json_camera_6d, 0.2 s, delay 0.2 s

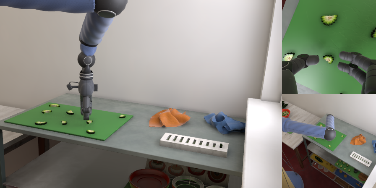R -250 103 1432, -5 97 26, -17 -26 95, 46, tips 0 -35 159, 15 34 160, -15 33 160. Base. Camera 515, 5 -97 -26
{"arm": {"position": [-0.250, 0.103, 1.432], "rotation": [-0.984, -0.003, -0.179, -0.172, -0.262, 0.950], "gripper": 0.046, "thumb": [0.000, -0.035, 0.159], "index": [0.015, 0.034, 0.160], "middle": [-0.015, 0.033, 0.160]}, "base": [0.000, 0.000, 0.000]}

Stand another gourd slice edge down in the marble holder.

{"arm": {"position": [-0.249, 0.114, 1.434], "rotation": [-0.984, -0.004, -0.181, -0.173, -0.264, 0.949], "gripper": 0.037, "thumb": [0.000, -0.032, 0.159], "index": [0.015, 0.029, 0.160], "middle": [-0.015, 0.028, 0.160]}, "base": [0.000, 0.000, 0.000]}
